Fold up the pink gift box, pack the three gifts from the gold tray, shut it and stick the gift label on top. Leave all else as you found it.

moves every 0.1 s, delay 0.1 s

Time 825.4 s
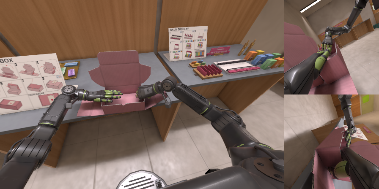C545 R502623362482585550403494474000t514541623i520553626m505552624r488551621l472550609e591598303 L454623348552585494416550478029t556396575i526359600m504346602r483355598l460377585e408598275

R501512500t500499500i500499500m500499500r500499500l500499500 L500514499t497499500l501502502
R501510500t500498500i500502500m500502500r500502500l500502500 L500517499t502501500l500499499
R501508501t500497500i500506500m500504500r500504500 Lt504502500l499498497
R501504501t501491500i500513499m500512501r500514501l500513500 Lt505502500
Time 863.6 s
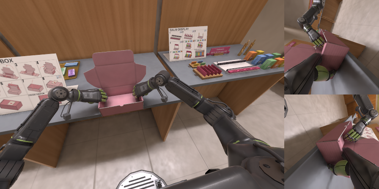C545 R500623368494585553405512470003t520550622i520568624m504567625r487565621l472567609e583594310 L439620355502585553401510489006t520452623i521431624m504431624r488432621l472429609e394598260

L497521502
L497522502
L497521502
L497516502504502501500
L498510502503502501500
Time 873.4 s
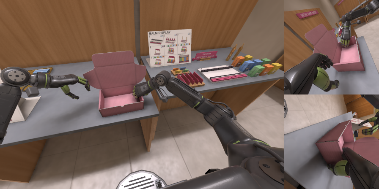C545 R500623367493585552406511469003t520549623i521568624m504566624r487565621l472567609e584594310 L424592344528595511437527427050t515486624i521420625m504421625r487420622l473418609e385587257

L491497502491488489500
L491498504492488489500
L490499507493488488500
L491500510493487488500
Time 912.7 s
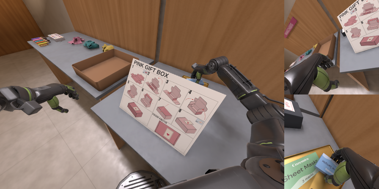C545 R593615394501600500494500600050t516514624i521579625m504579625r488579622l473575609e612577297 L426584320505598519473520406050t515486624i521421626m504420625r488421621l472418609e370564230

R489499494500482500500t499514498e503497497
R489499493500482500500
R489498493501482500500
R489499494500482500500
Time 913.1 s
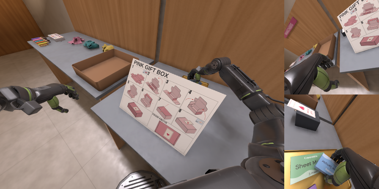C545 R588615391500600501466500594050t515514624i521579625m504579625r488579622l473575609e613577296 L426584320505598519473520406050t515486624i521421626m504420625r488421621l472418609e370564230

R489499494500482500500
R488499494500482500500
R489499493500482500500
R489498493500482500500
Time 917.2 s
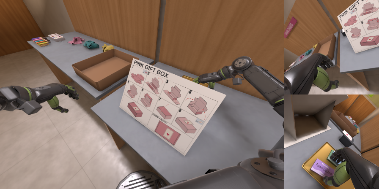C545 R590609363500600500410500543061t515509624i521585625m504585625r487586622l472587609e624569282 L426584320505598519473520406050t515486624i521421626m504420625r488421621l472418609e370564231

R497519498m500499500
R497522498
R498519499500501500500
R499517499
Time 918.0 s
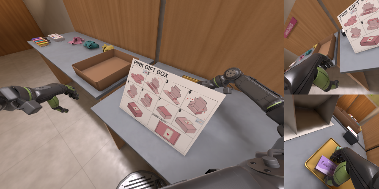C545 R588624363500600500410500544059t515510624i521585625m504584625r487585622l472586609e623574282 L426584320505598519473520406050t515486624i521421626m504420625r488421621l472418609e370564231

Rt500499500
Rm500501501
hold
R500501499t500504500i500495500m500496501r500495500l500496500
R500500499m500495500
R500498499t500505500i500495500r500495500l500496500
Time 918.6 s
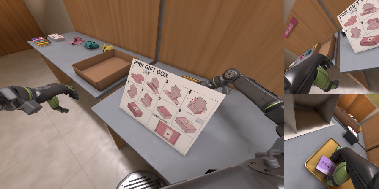C545 R588624363500600500410500544054t515511624i521581625m504581626r487581622l472583610e623574282 L426584321505598520473520406050t515486624i521421626m504420625r488421621l472418609e370564231

Rt500504500i500495500m500495500r500495500l500496500
Rt500504500i500495500m500495500r500495500l500496500
Rt500504500i500495500m500495500r500495500l500496500
Rt500501500i500499500m500499500r500495500l500494500
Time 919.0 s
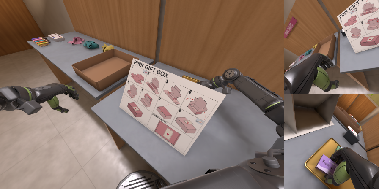C545 R588624363500600500410500544047t515514625i521576625m504576626r487576622l472578609e623574282 L426584320505598519473520406050t515486624i521421626m504420625r488421621l472418609e370564231

Rt500507499i500498499
R499495499t501513498i500496499m500499499r500499500
R499484499t500516498i500494499m500497499r500498499
R499472500
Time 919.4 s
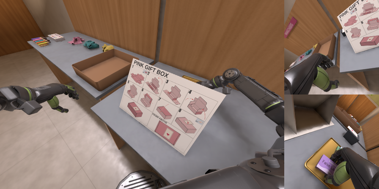C545 R588621363500600500410500544045t516516624i521576625m504576625r487575622l472574609e623573282 L426584320505598519473520406050t515486624i521421626m504420625r488421621l472418609e370564231

R496468507t500515498i500491499m500494499l500498500
R491472516500502500500
R485484528500504500500m500495499
R481496537500504500500t499515498
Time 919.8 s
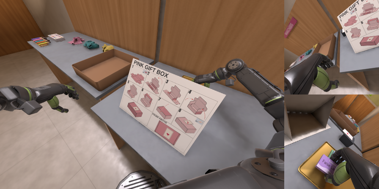C545 R585611368500600500411500545044t516516624i521576625m504575625r487575622l472572609e619574290 L426584321505598520473520406050t515486624i521421626m504420625r488421621l472418609e370564231

R479501538500504500500
R482502533501504500500
R488505522501503500500
R494508511
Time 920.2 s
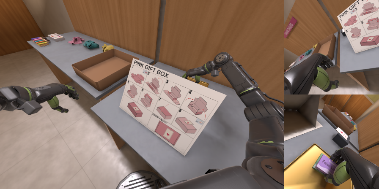C545 R577612384500600499414500551044t515516624i521575625m504575625r487575621l472572610e607577302 L426584320505598519473520406050t515486624i521421626m504420625r488421621l472418609e370564230

R498511504
R500511501
R500507499
hold
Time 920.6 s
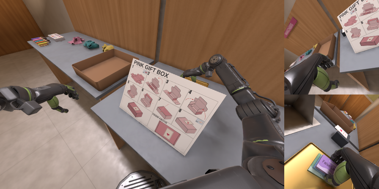C545 R576617385500600500414500551044t515516624i521575625m504575625r487575621l472572610e606579303 L426584320505598520473520406050t515486624i521421626m504420625r488421621l472418609e370564230

hold
R500500499t500508499i500496499m500498499r500499500
R500499499t501500500i500499500m500499500r500499500
Rt500498500i500502500m500502500r500502500l500502500
R499498499t500496500i500504500m500504500r500505500l500505500
Rt500491500i500511500m500512500r500512500l500515500
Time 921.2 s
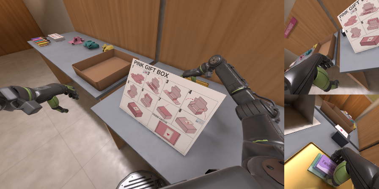C545 R576617385500600500414500551048t515513624i521577625m504576625r487576622l472573610e606579303 L426584320505598519473520406050t515486624i521421626m504420625r488421621l472418609e370564230

R500497499t500482499i500519500m500519500r500517500l499523497
Rt500486500r500516500l500519496
R500497499t500492500i500509500
R500497498
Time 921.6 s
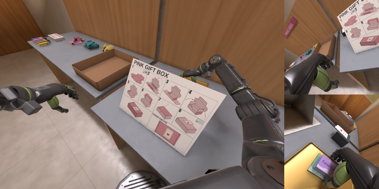C545 R576616385500600500414500551083t515497624i521595625m504595625r487594622l472596607e606578303 L426584320505598519473520406050t515486624i521421626m504420625r488421621l472418609e370564230

R500497498
R500497499
R500499499
R499506499
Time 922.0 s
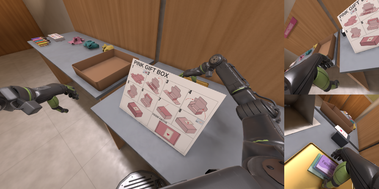C545 R577616385500600500414500551084t515497625i521596625m504596625r487596622l472596606e606578303 L426584320505598520473520406050t515486624i521421626m504420625r488421621l472418609e370564230

R499514499
R500515499
R501511499
R502509498
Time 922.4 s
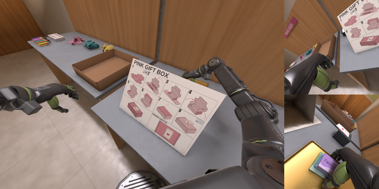C545 R576622385500600500414500551084t515497625i521596625m504596625r487596622l472596606e605581302 L426584320505598519473520406050t515486624i521421626m504420625r488421621l472418609e370564230

R502509498
R502505498e503498497
Re502497500
Rt500501500
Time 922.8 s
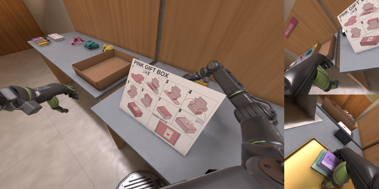C545 R577624385500600500414500551084t515497625i521596625m504596625r487596622l472596606e606581301 L426584320505598520473520406050t515486624i521421626m504420625r488421621l472418609e370564230

hold
Rt500504500i500495500m500495500r500495500l500495502
Rt500505500
R500499499500501499500i500495500m500495500l500495502
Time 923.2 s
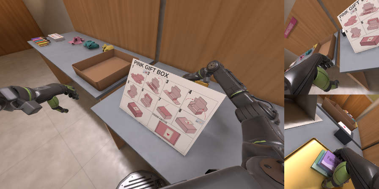C545 R577624385500600500414500551077t515500624i521592625m504592625r487592622l472591609e606581302 L426584320505598519473520406050t515486624i521421626m504420625r488421621l472418609e370564231

Rt500505500i500495500m500495500r500495500l500494501
R500499499t500505500i500495500m500495500r500495500
Rt500501500i499500500m500495500r500495500l500496500
Rt499500500i500501500m500495500r500501500l500496500
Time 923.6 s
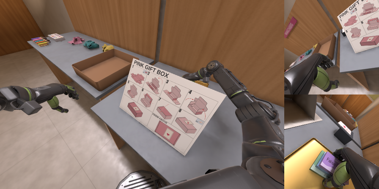C545 R577624385500600500414500552073t516502624i521590625m504589625r487588622l473585609e606581301 L426584320505598519473520406050t515486624i521421626m504420625r488421621l472418609e370564230

Rt500506500i500497500m500499500r501500500l500501500
R500496498t500513500i500493500m500499500r500499500
R500484498t500518500i500491500m500497500r500498500
R500469499t500516500
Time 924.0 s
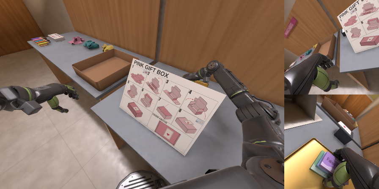C545 R577620385501600500414501552070t516504624i521589625m504589625r487589622l472586609e606580301 L426584320505598519473520406050t515486624i521421626m504420625r488421621l472418609e370564230

R500460498501501500500t500516500i500491500m500494500l500498500
R499457495501502500500
R499455491500505500500
R500453487500508501500
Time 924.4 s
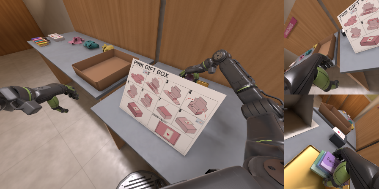C545 R577602382501600500417500556069t516504624i521589625m504589626r487589622l472584609e609574301 L426584320505598519473520406050t515486624i521421626m504420625r488421621l472418609e370564230

R500452483500511501500
R500452480499514500500
R500452479499515500500
R500453480500514501500
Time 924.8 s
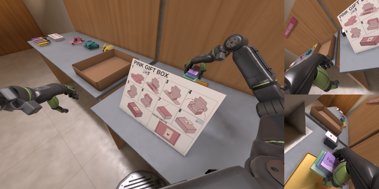C545 R577584376501600500429500570069t516504624i521589625m504589626r487589622l472584609e615568296 L426584320505598519473520406050t515486624i521421626m504420625r488421621l472418609e370564230

R500453480500514501500
R500452480500515500500
R500453480500515500500
R500453480499514500500e499482504
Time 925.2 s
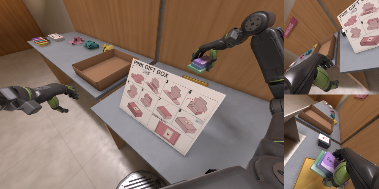C545 R578563368500600501446500584069t516504624i521589625m504589626r487589622l472584609e617561295 L426584320505598519473520406050t515486624i521421626m504420625r488421621l472418609e370564231

R500453480499514500500
R500454480500514500500
R500462483500511500500
R500471487500508500500e497482503
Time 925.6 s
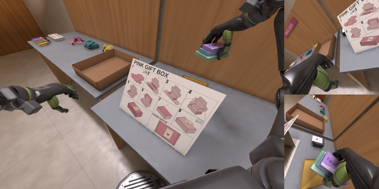C545 R578543360500600500465500594069t516504624i521589625m504589626r487589622l472584609e615553299 L426584320505598520473520406050t515486624i521421626m504420625r488421621l472418609e370564231

R500484493500505500500e501487498
R500494497
hold
hold
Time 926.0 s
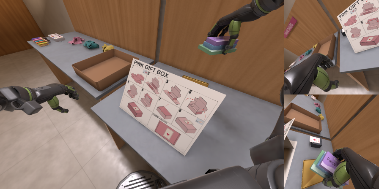C545 R578541359500600500468500595069t516504624i521589625m504589626r487589622l472584609e616550298 L426584320505598520473520406050t515486624i521421626m504420625r488421621l472418609e370564231

hold
B494503498
B484509496
B472516493
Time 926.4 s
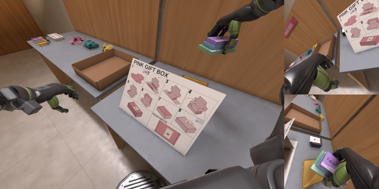C546 R578542358500600499468501595069t516504624i521589625m504589626r487589622l472584609e615550297 L426584319505598519473520406050t515486624i521421626m504420625r488421621l472418609e370564229

B462521490
B454525488
B448529486
B446531486
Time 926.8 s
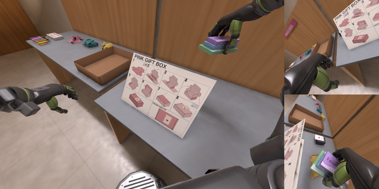C545 R578541358500600500468500595069t516504624i521589625m504589626r487589622l472584609e616550298 L426584320505598520473520406050t515486624i521421626m504420625r488421621l472418609e370564229

B446531485
B447529486
B451527487
B459523489
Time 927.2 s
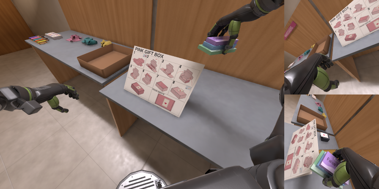C545 R578541359501600500468500595069t516504624i521589625m504589626r487589622l472584609e616550299 L426584321505598520473520406050t515486624i521421626m504420625r488421621l472418609e370564232

B467519491
B477512494
B488506497
B496499497
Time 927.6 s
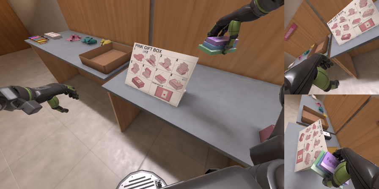C545 R578540359501600501468499595069t516504624i521589625m504589626r487589622l472584609e616550300 L426584321505598520474521406050t515486624i521421626m504420625r488421621l472418609e371564233

R502501504 B498492491
B495483482
B491475473
Rt499516500i499491500m501495499r501498500 B487467465
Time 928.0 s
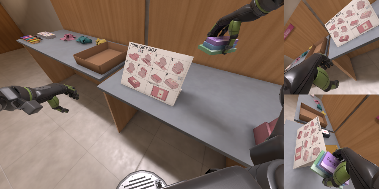C546 R579541358501600500468500595069t516504624i521589625m504589626r487589622l472584609e614550299 L427585320506598519473520406050t515486624i521421626m504420625r488421621l472418609e370564228

B483460458
B480454451
B479449445
B478445440
